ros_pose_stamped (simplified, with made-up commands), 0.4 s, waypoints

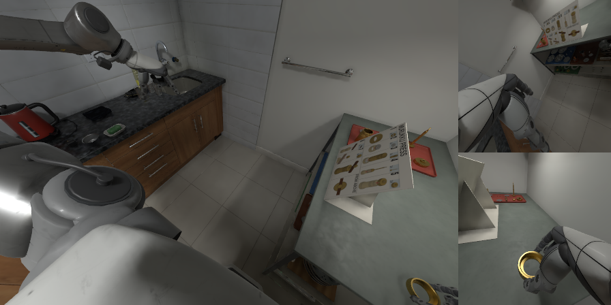R 420 -433 89, 29 35 -89, 77 -64 0, 38, tips 13 14 134, 17 87 136, 7 48 68, -11 46 60. L 449 548 415, 10 16 -98, -83 56 0, 73, tips 9 10 133, 17 -111 135, 7 -47 80, -11 -43 71. Base. Head 32 47. Camera 118 43 684, 58 36 -73, 53 -85 0
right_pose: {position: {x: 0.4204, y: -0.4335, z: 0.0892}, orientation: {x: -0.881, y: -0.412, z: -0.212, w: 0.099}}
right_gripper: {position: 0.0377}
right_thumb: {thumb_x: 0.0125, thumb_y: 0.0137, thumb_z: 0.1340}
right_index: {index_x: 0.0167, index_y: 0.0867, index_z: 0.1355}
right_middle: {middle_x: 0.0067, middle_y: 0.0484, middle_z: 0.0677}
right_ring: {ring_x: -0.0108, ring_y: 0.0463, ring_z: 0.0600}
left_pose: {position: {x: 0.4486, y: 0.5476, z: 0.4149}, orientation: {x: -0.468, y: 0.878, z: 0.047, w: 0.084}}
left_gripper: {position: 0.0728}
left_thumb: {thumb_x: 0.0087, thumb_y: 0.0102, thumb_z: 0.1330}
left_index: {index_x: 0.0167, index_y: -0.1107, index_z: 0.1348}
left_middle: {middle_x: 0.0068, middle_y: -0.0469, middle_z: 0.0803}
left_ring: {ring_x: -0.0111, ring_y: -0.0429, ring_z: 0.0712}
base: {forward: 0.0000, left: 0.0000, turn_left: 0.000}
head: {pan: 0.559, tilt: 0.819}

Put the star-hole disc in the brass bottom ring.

right_pose: {position: {x: 0.4205, y: -0.4332, z: 0.0898}, orientation: {x: -0.881, y: -0.412, z: -0.212, w: 0.099}}
right_gripper: {position: 0.0227}
right_thumb: {thumb_x: 0.0165, thumb_y: 0.0417, thumb_z: 0.1290}
right_index: {index_x: 0.0190, index_y: 0.0598, index_z: 0.1306}
right_middle: {middle_x: 0.0067, middle_y: 0.0482, middle_z: 0.0679}
right_ring: {ring_x: -0.0108, ring_y: 0.0461, ring_z: 0.0602}
left_pose: {position: {x: 0.4486, y: 0.5480, z: 0.4147}, orientation: {x: -0.468, y: 0.878, z: 0.047, w: 0.084}}
left_gripper: {position: 0.0726}
left_thumb: {thumb_x: 0.0088, thumb_y: 0.0099, thumb_z: 0.1331}
left_index: {index_x: 0.0166, index_y: -0.1125, index_z: 0.1348}
left_middle: {middle_x: 0.0067, middle_y: -0.0465, middle_z: 0.0804}
left_ring: {ring_x: -0.0111, ring_y: -0.0429, ring_z: 0.0711}
base: {forward: 0.0365, left: 0.0882, turn_left: -0.213}
